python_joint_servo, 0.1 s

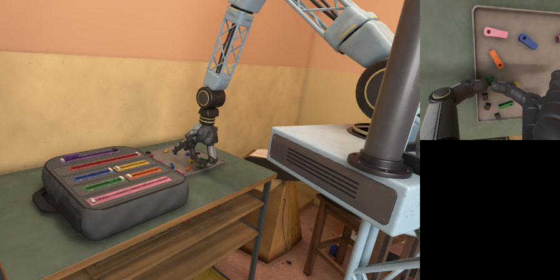R joints -15 48 2 114 -5 12 1, 645 176 743, 10 3 -99, 93 35 10, 5, tips 0 -16 157, 30 124 158, 0 12 158, -30 124 158. Torso joints 501. Base. Camera -307 629 1184, 85 -44 -30, -43 -90 9
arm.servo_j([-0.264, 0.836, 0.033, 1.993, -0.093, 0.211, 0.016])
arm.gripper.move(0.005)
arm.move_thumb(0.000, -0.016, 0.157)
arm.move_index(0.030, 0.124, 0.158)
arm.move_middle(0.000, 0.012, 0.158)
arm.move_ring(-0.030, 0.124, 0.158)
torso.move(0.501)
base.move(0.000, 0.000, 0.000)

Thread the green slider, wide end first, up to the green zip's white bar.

arm.servo_j([-0.266, 0.852, 0.031, 1.989, -0.093, 0.198, 0.017])
arm.gripper.move(0.000)
arm.move_thumb(0.000, -0.012, 0.156)
arm.move_index(0.030, 0.122, 0.159)
arm.move_middle(0.000, 0.006, 0.156)
arm.move_ring(-0.030, 0.122, 0.159)
